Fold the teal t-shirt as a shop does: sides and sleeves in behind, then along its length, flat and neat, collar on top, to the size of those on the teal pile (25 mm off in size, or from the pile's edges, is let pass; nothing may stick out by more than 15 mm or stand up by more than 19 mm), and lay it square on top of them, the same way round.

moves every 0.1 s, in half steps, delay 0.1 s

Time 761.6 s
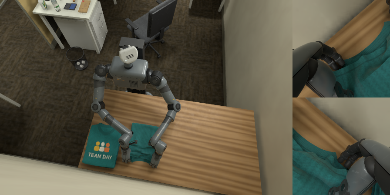C566 R461887287507599507493508401057t517510623i527584625m506584624r484583621e398832377 L513886279496599510528492596057t517490623i527416625m506416625r484416621e556842380

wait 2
R500502500 L500502500
R500504500 L499506502
R500504500t500500501 L499508502
R502504501 L499508502t501500501
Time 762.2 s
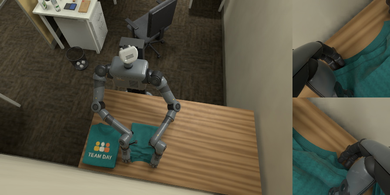C566 R461887287507599507493508401058t517510623i527584625m506584624r484583621e399832377 L513886279496599509528492596057t516490623i527416625m506416625r484416621e555842381

R502506501 L499510502
R500506500
hold
R500506500 L499510502m500500499
R500508500t501499500
Rt501498499 L499510502
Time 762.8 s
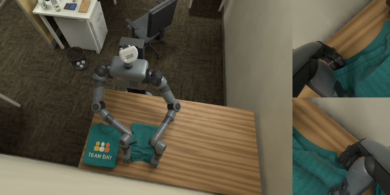C566 R461888287507599507493508401057t517511624i527584625m506584624r484583621e399832377 L513887279496599509528492596057t516490624i527416625m506416624r484416621e555842381

hold
Lm500500501
Lt502500500
hold
L499512502
Lt502500499
hold
Rt500499501 Li500501501
Lt501500500m500499500
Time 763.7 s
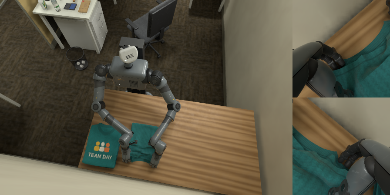C566 R461888287507599507493508401058t517510623i527584625m506584624r484583621e399833377 L513887279496600509528493596057t517491623i527416625m506417624r484416621e555842381

R500508500502500501500
R500508500506500500500
R501508498509500499500i500499499 L500510500504500499500
R501508498509500499500 L500512500t501499501m500499501
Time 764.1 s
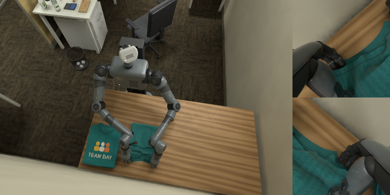C566 R461888287507599510493510401058t517510624i527584625m506584624r484583621e400832376 L513887279495600509528493596058t517491623i527417625m506416624r484416621e555843381

R500510500507500498500m500500501 L500512500504500499500t500499501i500500499
hold
hold
Rt500500499
R499510502i500501501
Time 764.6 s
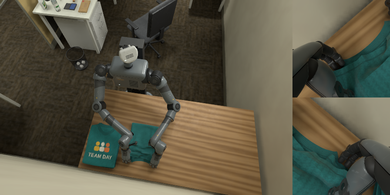C566 R461887287508599512494513401058t517509624i527583624m506583624r484583621e401831376 L513887279496599510528492596057t517490624i527417624m506417625r484416621e555842380

hold
hold
R500510500m500500501
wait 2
Rt500504501i500498500m500498501r500497500 L499510502t500497500i500503501m500502501r500503500
R501510503504500499500t500509501i499492500m500492501r501492500 L501512504504500499500t500492500i499509500m500508500r501508500
R502510505t500512500i499488500m500488500r501488500 L501512504t500489500i499512500m500512500r501512500
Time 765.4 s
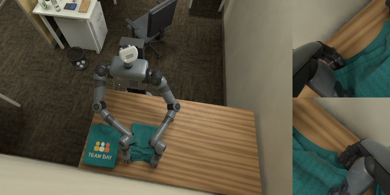C566 R461887287508599512494513401057t517510623i527583625m506583624r484583621e401831376 L513886279496599510528492596057t517490624i527417625m506416625r484416621e555842380

R502510507507500498500t500511500i499488500m500488500r501489500 L502512507506500500500t500489500i499511500m500512500r501512499
R500508506t500505499i500497499m500498499r500495500 L504510508t500489500i500505500m500505500r501506499
R501508504504500499500t501518496i499490498m500496499r500496500 L502510505504500499500t501498500r500504500
R501508504t503530491i499484496m500492498r500496500 L502510505t501488497i499508498m500504499r501506500
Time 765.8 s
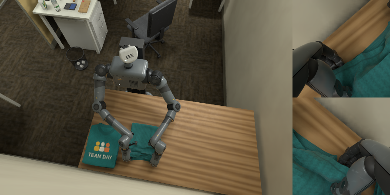C566 R462888288509599515494515401035t517520624i526571625m506572624r485571621e401831376 L513887280496599512528489595037t516482624i526429625m506429625r485430621e555842380

R501506504504500499500t503531489i499482495m500490498 L502510505504500499500t503475493i499516496m500509498r501507500
R499506504t503522492i499487496m500491498r500495500 L502510505t503468490i498520495m500511497
R499506504t501510497i499493498m500494499r501494500 L501510503503500499500t503476492i499514496m500509498r500504500
R501506504503500499500t501502500i500496500m500497500 L502508505503500499500t501488496i499507498r500505500
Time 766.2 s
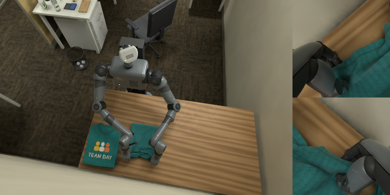C566 R462888290509598517494517402007t518540619i525560622m506565623r486567621e401831376 L513887281496599515528487595010t518465620i525441622m506436623r486436621e555842380

R501508504504500499500t500499501i500497500r500495500 L502508505504500499500t501495499i500504499m500503500r500505500
R501508504t500497502i500498500m500498500 L502510505504500499500t500499501i500502501m500502501r500504500
R501508504502500501500t499496502i500499500r500497500 Lt500501501r500504500
Rt499495502i500500501m500499501 Lt499502501i500502501
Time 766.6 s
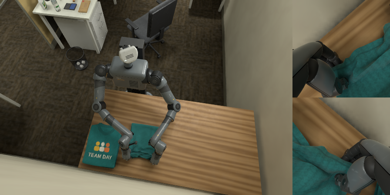C566 R462888290509598518494519402009t518538620i525561623m506564623r486561622e401832376 L513887282497599516528485595009t518465621i525441623m506438623r486440621e555842380

Rt499495502m500500501r500498499 Lt499502501i500501500r500503500
Lt499502501i500501500m500501500r500503499
Rr500498500
Rt500498501m500499500r500498500 Lt499502501i500500501
Rt500498501
hold
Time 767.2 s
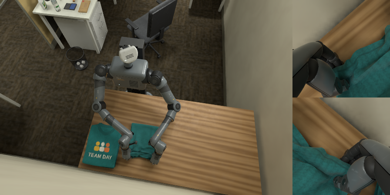C566 R462888291510598519494519402013t517533623i525561624m506563624r486558621e401832376 L513887282497599516528485595012t517469623i525441624m506439624r487444621e555842380

Rr500499500 Lr500502500
Lm500501501
Rr500499500
hold
R500508500502500501500t500503499i500497499m500498499 Lt500495499i500504499m500503499r500502500
Rt501514496i499491498m500495499 L503512503504500499500t501485496i499510497m500506498
R499508502504500499500t503524490i499486495m500492497 Lt503474490i499515494m500509496
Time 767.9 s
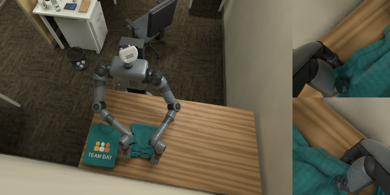C566 R462888291510598519494520402012t517533623i525560624m506562624r487557621e401831376 L513887282497599517528485595010t517469623i524443624m506441624r487446622e555842380

R499508502t504529487i499484493m500491496r500499500 L503512503505500498500t503469487i499517492m500510496r500502499
R500508500504500499500i499485494m500491497r500498500 L502512501505500498500i499517492
R500510500 L502512501507500498500r500503499
R500510500504500501500t504526488 Lt504470487i499518493m500509496
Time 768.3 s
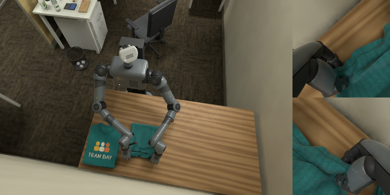C566 R462888291510597522494523403004t517538621i524557624m506560624r487556621e401831376 L513887283498598520528482594005t517466622i524444624m506443624r487446621e555841379

R500508500504500499500i499484493m500491496r500498500 L501512503504500499500
R499508502504500499500t504527488i499483493 L501512503504500499500m500510496r500504499
Rm500490496r500498499 Lt504469486i498519492m500511496
R500510500r500498499 Lr500504499
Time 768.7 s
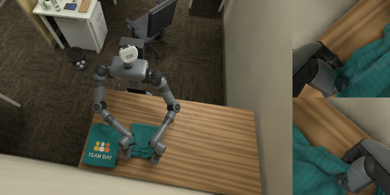C566 R462888292510597524494525403004t517539622i524557624m506559624r487555622e402831375 L513887283498598522528480594005t517466623i524445624m506444624r487447622e554841378

Rt504527487 L503512503t504468486
Ri499482492m500490496r500498500 Li498519491m500511495r500504499
R500508500
Lt504467485i498520491
hold
Rt504528487m500490496
L502510501r500504499
hold
R499510502m500489496
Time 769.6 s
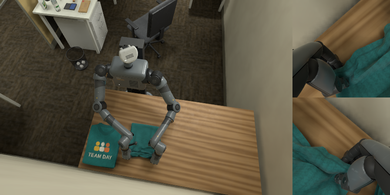C566 R462888292510597524494525403003t517539622i524557624m506559624r487554622e402831375 L513887283498597522528479594005t517466623i524445625m506445624r487448622e554840378

Rr500498499 Lr501507497
hold
Ri498481492
Lm500511495
hold
R500508500t504529486r500498500 Lr500506497
R499506502500500500500 L503508503
R499502502497500501500m500489495 L503502503498498499500
R497494501493500502500 L504496501496498501500
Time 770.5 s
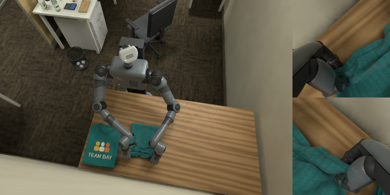C566 R462888292510597524494524403003t517538622i524557624m506558625r487553622e402831375 L513887283498597522528479594005t517466623i524445625m506445625r487451621e554840378

R497486501491500501500 L504488501493500502500
R499482502490500503500 L502482501493500502500
R499480502489500502500 L502478501491500501500
R497478501489500502500 L502478501491500501500
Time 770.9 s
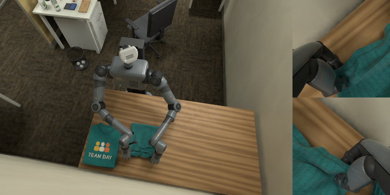C566 R462885292509598518494518402003t517538622i524557624m506558625r487552621e399832376 L513884283497598518528484595004t517466623i524445625m506445625r487451621e556841380

R497478501491500501500 L502480501493498502500
R498480499491500501500 L502480501493498502500
R500484500491500501500 L500482500494500500500
R499488502493500502500 L500488500496500501500
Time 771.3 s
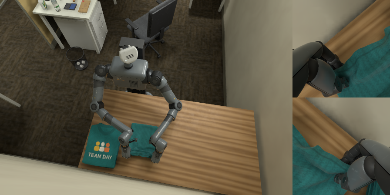C566 R462880291508599510494511401003t517539622i524557624m506558625r487552621e396832377 L514880283495599512527490596004t517466623i524445625m506445625r487451621e558841382

R497494501 L502494501497500501500
L502498501
hold
hold
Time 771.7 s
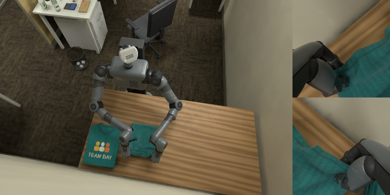C566 R462879292507599507494507400003t517539622i524557624m506558625r487552621e395832377 L514878283495599510527492596004t517466623i524445625m506445625r487451621e559841383

R500498500
hold
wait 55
R499494502 L500494500498500499500
R499488502497500501500 L499488502
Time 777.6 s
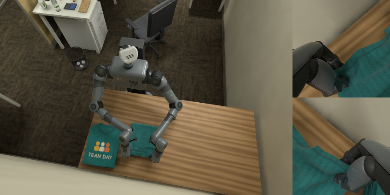C566 R462879291507599507494508400003t517539622i524557624m506558625r487552621e395832377 L514878283495599510527492596004t517466623i524445625m506445625r487451621e559841383

R501476504496500501500 L499476504496500501500
R502468507494500500500 L500466506493500502500
R503460510494500500500i498480492 L499458508493500502500
R502454511494500500500 L498452512493500502500
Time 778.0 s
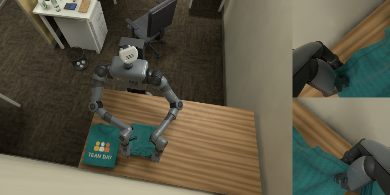C566 R462874292507600504494504400003t517539622i524557625m506558625r487552621e393832377 L513873283495600506528495596004t517466623i524445625m506445625r487451621e561840384

R502450511494500500500t504529486e484486497 L500450513493500502500
R502452513494500500500t504530486m500488495r500499500 L502452513493498502500
R503452516491500501500i498480491 L504452512492498504500
R503452516491500501500r500498500 L504452514493500502500
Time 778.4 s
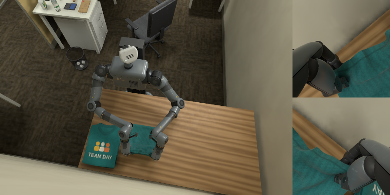C566 R463864295507600499493499400003t517538622i524557625m506558625r487552621e390829377 L513863286494600501527501596004t517466623i524445625m506445625r487451621e564839386

R503454516493500502500 L503452516493500502500
R503454516494502500500t504531485i498479491r500498499 L503454516493500502500
R504458514494502500500 L504458514493500502500
R502464513493500502500 L504464514493500502500
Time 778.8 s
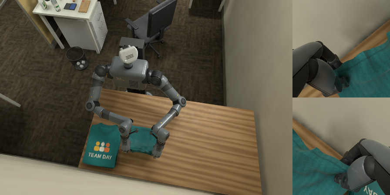C566 R463854298507599493493493401003t517539623i524557625m506558625r487551622e388828377 L514853289492600495527507596004t517466623i524445625m506445625r487451621e567837388

R500474511m500487494 L502476511
R500486506 L502484507497498501500i498521491
R501494503500500500500
Rr500499500 L500498500500500500500m500511495
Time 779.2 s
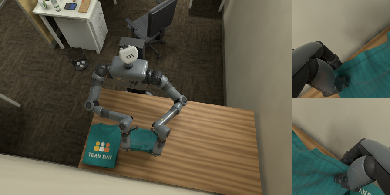C566 R464848300506599489493490401003t517539623i524557625m506558625r487550621e388827376 L514847291491599491526511596004t517466623i524445625m506445625r487451621e569836390

Lt504466485i498521490
hold
Lm500511495
Lt504465484
Lm500512494
Li498522490
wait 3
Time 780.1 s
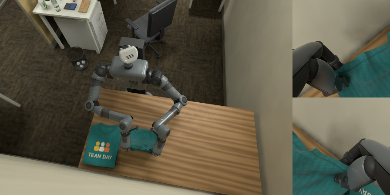C566 R464848300506599489493490401003t517539623i524557625m506558625r487550621e388827376 L514847291491599492526511596004t517466624i524446625m506446625r487451621e569836390

hold
R500494506498500499500 L502494507
R502486513 L504486514497500501500
R503474527496500501500e492494499 L506474525496500501500
R506464538496500501500e490492499 L506466536496500501500
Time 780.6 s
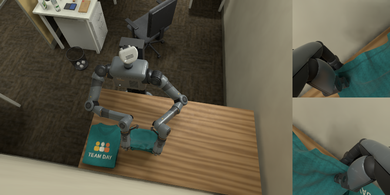C566 R464846302506599488493489401003t517539623i524557625m506558625r487550621e387827376 L515845293490599490526512596004t517466624i524446626m506446625r487451621e569836391

R506460542496500501500e492494499 L508462543495500502500
R508460543494500500500e496494499 L508458543495500502500
R508460543493500502500 L508458543495500502500
R508460543495500502500 L508460543495500502500
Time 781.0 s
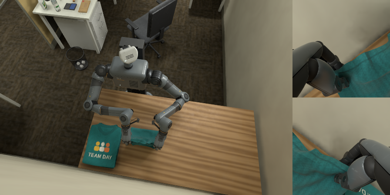C566 R466838311506598483493484402003t517539623i524557625m506558625r487550621e385826376 L516836302489598486526516595004t517466623i524446626m506446625r487451621e573836397

R508460543496502501500 L509460541495500502500
R509462541496500501500 L508462539496500501500
R506472530496500501500 L506472530497500501500
R502484518 L504482518
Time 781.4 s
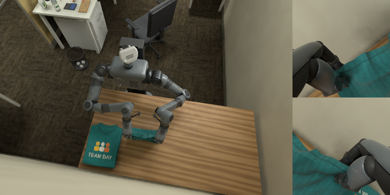C566 R467829320506598479492480402003t517539623i524557625m506558625r487550621e386825376 L518829311488598482526520594004t517466623i524446626m506446625r487451621e576836403

R501492509 L502492507500500500500
Ri498478490
L500500500
hold
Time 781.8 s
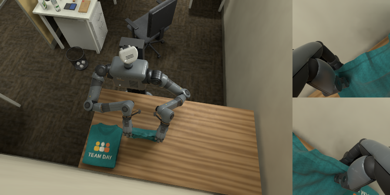C566 R468828321506598479492479402002t517539623i524557625m506558625r487550621e386825375 L518827312488598482526520594004t517466623i524446626m506446625r487451621e576836404

hold
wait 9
R498496499 L500496500
R498488499e498486499 L500488500e502488501
R499476502e498472499 L500476500e501474503
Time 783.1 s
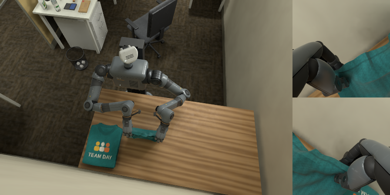C566 R467828321506598479492479402002t517539623i524557625m506558625r487550621e386824375 L518827312488598482526520594004t517466623i524446626m506446625r487451621e576835404

R499462502e500462500 L499462502e501462503
R499452502e501456498 L499452502e501456498
R499446502e503454497 L500446500e501454496
R500448500e503454499 L500448500e501454496
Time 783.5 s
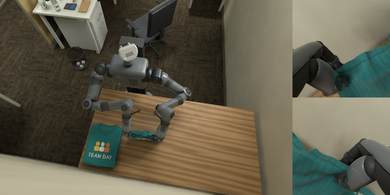C566 R467820321506598479492479402003t517539623i524557625m506558625r487550621e386817375 L518819312488598482526520594004t517466623i524446626m506446625r487451621e576828404

R500456500e500456500 L500454500e500456500
R500456500e500456500 L499456502e499458502
R499458502e500456500 L499458502e501458503
R499456502e500458500 L500458500e502458501
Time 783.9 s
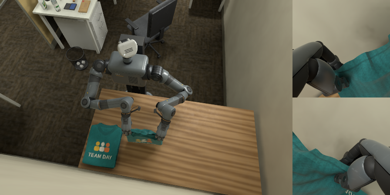C566 R467810321506598479492479402002t517539623i524557625m506558625r487550621e387807375 L518809312488598482526520594004t517466623i524446626m506446625r487451621e576818403

R499460502e500460500 L500460500e501460503
R500458500e500458500 L500458500e499460502
R498460499e500458500 L500458500e499458502
R498460499e497458501 L500460500e501458504
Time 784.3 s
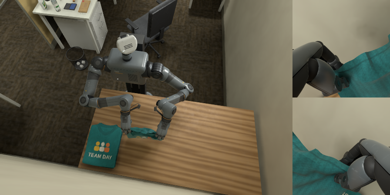C566 R468801321506598479492479402002t517539623i524557625m506558625r487550621e387798375 L518800312488598482526520594004t517466623i524446626m506446625r487451621e576809403

R499470502e497462503 L500470500e499464508
R499482502 L499482502e500478506
hold
L502500501
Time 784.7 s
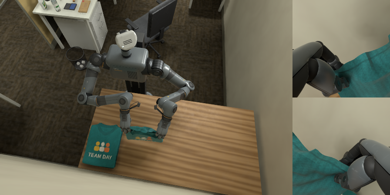C566 R467794321506598479492479402002t517539623i524557625m506558625r487550621e386790375 L518793312488598482526521594004t517466623i524446626m506446625r487451621e576801404

hold
R500498500
hold
hold
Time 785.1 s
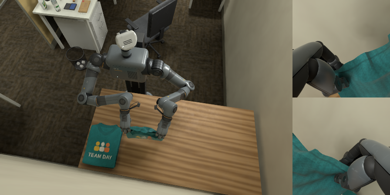C566 R467794321506598479492479402002t517539623i524557625m506558625r487550621e386790375 L518794312488598482526520594004t517466623i524446626m506446625r487451621e576802404

hold
hold
hold
hold
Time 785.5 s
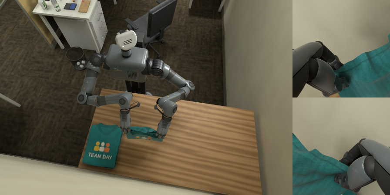C566 R467794321506598479492479402002t517539623i524557625m506558625r487550621e386790375 L518793312488598482526520594004t517466623i524446626m506446625r487451621e576801404

hold
hold
hold
hold
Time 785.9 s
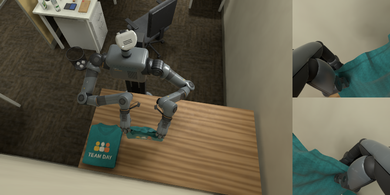C566 R467794321506598479492479402002t517539623i524557625m506558625r487550621e386790375 L518793312488598482526520594004t517466623i524446626m506446625r487451621e576801404

hold
hold
hold
L498498499
R497500501 L496498501
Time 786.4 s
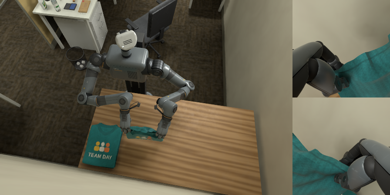C566 R467794321506598479492479402002t517539623i524557625m506558625r487550621e386790375 L518793312488598482526520594004t517466623i524446626m506446625r487451621e576801404

R494500500 L496498501
R489498500 L491498501498500499500
R487498500 L487500500
R483498500497500501500 L483500500
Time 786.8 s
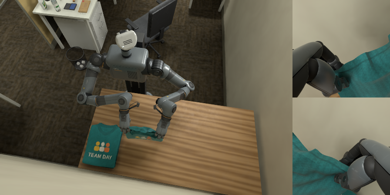C566 R466794321506598479492479402002t517539623i524557625m506558625r487550621e385791376 L516793312488598482526521594004t517466623i524446626m506446625r487451621e576801404

R477498498 L479498499
R471500498 L473498499497500501500
R467500497498500499500 L467498497
R461500497497500501500 L461498497496500499500
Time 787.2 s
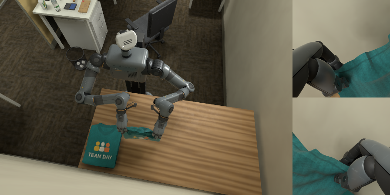C566 R461794320505597478492478403002t517539623i524557625m506558625r487550621e382791377 L511793312487597481526522594004t517466623i524446626m506446625r487451621e575801401

R457498495497500501500 L457500495496498499500
R451500493497500501500 L451500493496500501500
R446500491496500501500 L446498491
R442500490496502501500e454500528 L442500490496500501500
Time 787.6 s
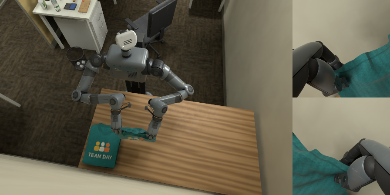C566 R451794319505597476492476403002t517539623i524557625m506558625r487550621e374793382 L502793310488597478526524594004t517466624i524446626m506446625r487451621e573800395

R439500487496502501500e453496530 L438500489493498502500
R435500486493500502500 L434500487493500502500
R431500484493500502500 L431498484493500502500
R430500482493500502500 L430500482493500502500
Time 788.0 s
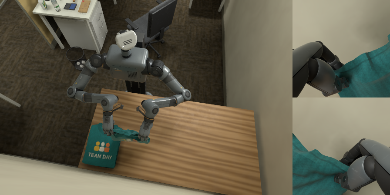C566 R438794316504596471492471404002t517539623i524557625m506558625r487550621e364793389 L488794307487596474525528593004t517466624i524446626m506446625r487451621e567800386

R430500477493502502500 L431500480493500502500
R428502475491502501500 L430502477493500502500
R428502475491500501500 L430502475491500501500
R429502473491500501500e464492542 L431500473490500503500
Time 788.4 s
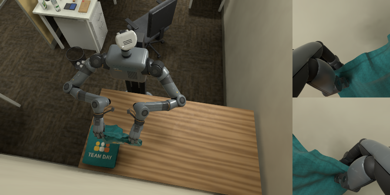C566 R422795311502594466492466406002t517539623i524557625m506558625r487550621e355793398 L473794302486594469524533591004t517466624i524446626m506446625r487451621e557802376

R430502469491502501500e470492536 L432500472490500503500
R433502468489502500500e475494534 L432502470490500503500
R437502467489500500500 L435502467489500502500
R438502465489500500500 L441504464488498504500
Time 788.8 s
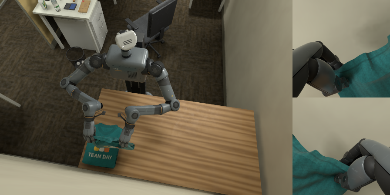C566 R408795304502591460492460409002t517539623i524557625m506558626r487550621e349791406 L458794295485592463523540589004t517466623i524446626m506446625r487451621e546802368

R439502462489502500500 L443504463488500504500
R442504460489502500500 L444504461490500503500
R446504460489500500500 L446504460490500505500e458492481
R449506459487500500500 L449506459488500504500
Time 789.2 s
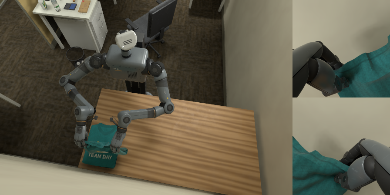C566 R395796295501588453492453412002t517539623i524557625m506558626r487550621e346791410 L445795286483588456522547586004t517466623i524446626m506446625r487451621e535802363

R451506457487502500500 L454508456488500504500
R457506459489502502500 L458508457488498504500
R462506459489500502500 L462506459489498502500
R465506462489500500500 L467506461490500503500
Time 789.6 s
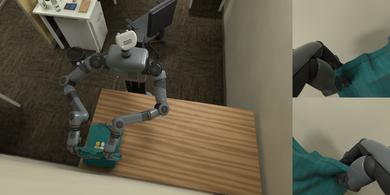C566 R385797285500584446492446416002t517539623i524557626m506558626r487550621e347793410 L435797276482584449520554582004t517466623i524446626m506446625r487451621e525801360

R466506465489500500500 L470506464490500503500
R472504467491502501500 L473506467492500504500
R475504470491502501500 L477504469492500504500
R480504474492500499500 L480504472492500504500
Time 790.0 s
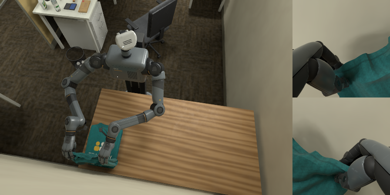C566 R378798277500580440491440420002t517539623i524557626m506558626r487550621e349795408 L428798268480580444519559578004t517466623i524446626m506446625r487451621e517800359

R483504477494500500500 L483504477493500502500
R485500482e506500489 L488502481495500502500e485490495
R488502485496500501500e505500493 L488502485495500502500
R491500488496500501500e506502496 L491500488
